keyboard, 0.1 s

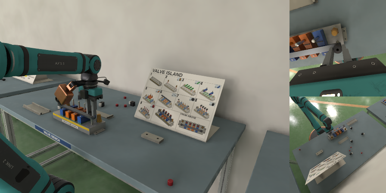R -235 370 879, 0 100 0, 81 0 -58, 26. Camera 469, 1 31 95, 100 -4 0

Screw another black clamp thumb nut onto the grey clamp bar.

> x12
